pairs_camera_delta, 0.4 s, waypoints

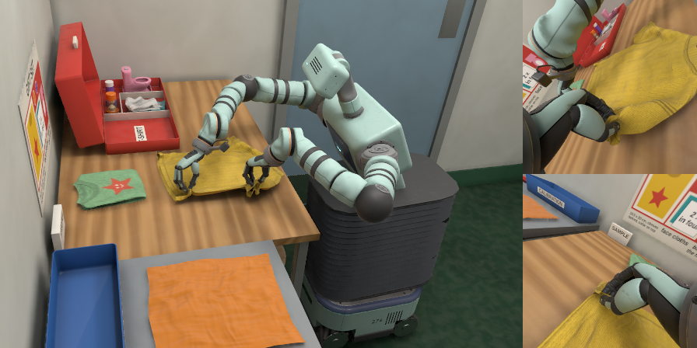R -215 42 1476, 3 97 23, -91 12 -40, 0, tips 13 36 102, 17 47 104, 4 47 103. L -15 27 1485, -7 84 54, 89 30 -34, 0, tips 13 -35 102, 17 -48 104, 3 -48 104. Base. Camera 1671, 7 -84 -55

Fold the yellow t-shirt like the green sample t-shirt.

R: position x=-2 y=-15 z=+5 rotation rx=-8.9 ry=+1.0 rz=-2.7 grip=+1 thumb thumb_x=+1 thumb_y=+7 thumb_z=-2 index index_x=+0 index_y=-6 index_z=-2 middle middle_x=+0 middle_y=-1 middle_z=+0 | L: position x=-7 y=-31 z=+11 rotation rx=+0.1 ry=+0.0 rz=+0.0 grip=-1 thumb thumb_x=+1 thumb_y=-6 thumb_z=-2 index index_x=+0 index_y=+5 index_z=-2 middle middle_x=+0 middle_y=+2 middle_z=-1 | base forward=+0 left=+0 turn_left=+0.0
